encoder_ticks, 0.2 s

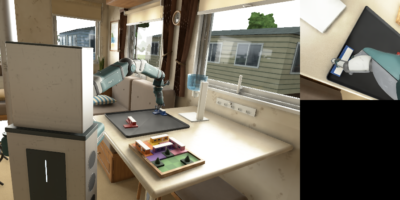R joints 28 61 46 73 131, 686 -311 47, 56 22 -80, -74 -29 -60, 0, tips 69 36 113, 21 41 116, 5 43 114. Torso joints 474. Base. Camera -710 -370 449, 97 8 -25, 10 -99 7
2363,2742,2571,2879,3535,0,69,36,113,21,41,116,5,43,114,474,0,0,2048

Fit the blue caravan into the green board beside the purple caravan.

2363,2748,2588,2850,3530,0,69,36,113,21,41,116,5,43,114,474,0,0,2048
